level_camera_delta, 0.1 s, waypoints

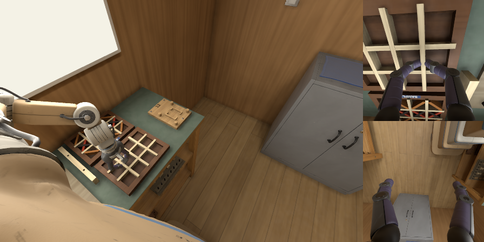R 450 348 -61, 0 100 0, -85 0 52, 126, tips 0 -74 146, 0 74 147. L -260 659 325, 4 100 3, -55 5 -83, 3, tips 0 9 144, 0 -10 146. Base. Head 31 49. Camera 691, 0 75 66, 100 0 0

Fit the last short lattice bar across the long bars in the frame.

R501500500500500500500 L500501500500500500497t500474484i500541470 B500500499 E497500
